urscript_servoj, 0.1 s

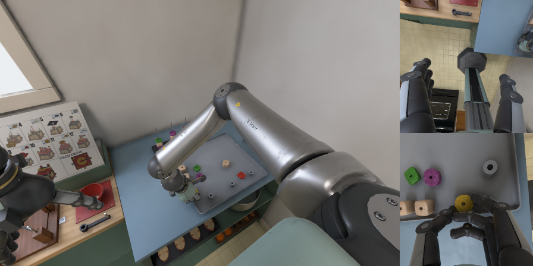R joints 91 18 -130 102 -71 -17 4, 467 -214 24, 12 -35 -93, -98 11 -17, 0, tips 0 -27 145, 23 16 148, 0 -15 123, -23 -20 110. L joints 138 34 -112 130 -69 34 -85, 389 134 365, 0 0 -100, 0 -100 0, 126, tips 0 76 145, 23 -74 147, 0 -74 147, -23 -74 147. Torso joints 845. Base. Head -32 42. Camera 127 -44 729, 63 -39 -67, -53 -85 0
servoj([1.5818, 0.3159, -2.2654, 1.7845, -1.2415, -0.2911, 0.0680]) # right
rq_move(255) # right
set_thumb([0.000, -0.027, 0.145]) # right
set_index([0.023, 0.016, 0.148]) # right
set_middle([0.000, -0.015, 0.123]) # right
set_ring([-0.023, -0.020, 0.110]) # right
servoj([2.4088, 0.5921, -1.9519, 2.2731, -1.2079, 0.5914, -1.4835]) # left
rq_move(0) # left
set_thumb([0.000, 0.076, 0.145]) # left
set_index([0.023, -0.074, 0.147]) # left
set_middle([0.000, -0.074, 0.147]) # left
set_ring([-0.023, -0.074, 0.147]) # left
set_torso([0.845])
set_base([0.000, 0.000, 0.0000])
set_head([-0.5543, 0.7282])

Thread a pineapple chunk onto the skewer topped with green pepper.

servoj([1.6187, 0.3262, -2.2485, 1.8008, -1.2612, -0.2664, 0.0506]) # right
set_thumb([0.000, -0.022, 0.144]) # right
set_index([0.023, 0.010, 0.146]) # right
set_base([0.000, 0.000, -0.0002])
